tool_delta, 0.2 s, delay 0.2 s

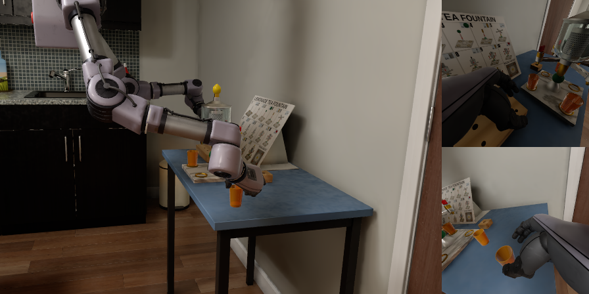R 71 362 1146, -23 64 73, 96 0 30, 58, tips 15 10 125, 24 83 125, 5 83 125, -11 40 66, -27 38 60. L -48 327 1731, -13 79 -60, -98 0 22, 52, tips 15 -13 124, 23 -80 125, 5 -80 125, -11 -40 66, -27 -38 59. Base. Camera 440, 1 21 98, 100 -3 0

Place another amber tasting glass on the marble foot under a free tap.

R500500499500500500501i500500500m500500500 L466567486500501500499t500500500i500500500m500500500r500499499l500500500 B500500500
